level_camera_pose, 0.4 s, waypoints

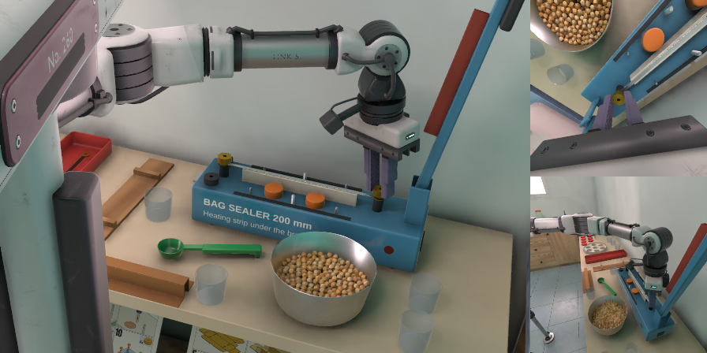R 217 595 965, 13 99 -2, -62 10 78, 21. Base. Camera 710, 3 52 85, 100 -7 0
R554649491513599498438510578021 B500500500

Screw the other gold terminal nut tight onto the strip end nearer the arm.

R554649491513599498450509586036
